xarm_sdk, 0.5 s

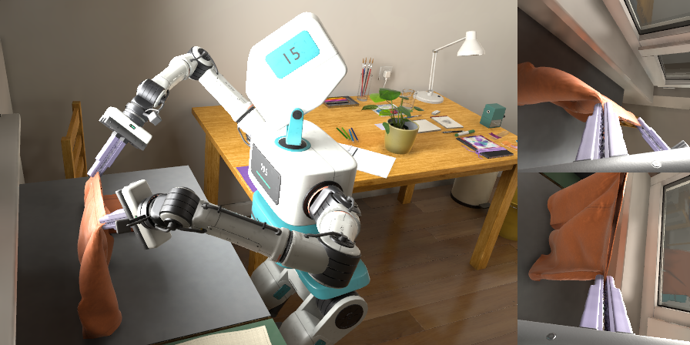R 589 -77 1077, 65 38 -66, 72 0 70, 4. L 588 171 1094, 43 -73 -53, 31 -43 85, 3. Base. Camera 670 1104 1739, -36 -80 -49, -92 37 8
right.set_servo_cartesian([588.9, -77.3, 1076.9, 133.4, -15.8, 105.7])
right.set_gripper_position(24)
left.set_servo_cartesian([588.3, 170.7, 1094.4, 122.1, 2.4, 31.7])
left.set_gripper_position(20)
base.move(0.0, 0.0, 0.0)

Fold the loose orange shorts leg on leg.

right.set_servo_cartesian([514.7, -77.8, 1021.4, 147.0, -17.7, 100.7])
right.set_gripper_position(40)
left.set_servo_cartesian([518.0, 172.2, 1043.3, 124.7, 0.1, 25.2])
left.set_gripper_position(0)
base.move(0.1, 0.0, 0.0)
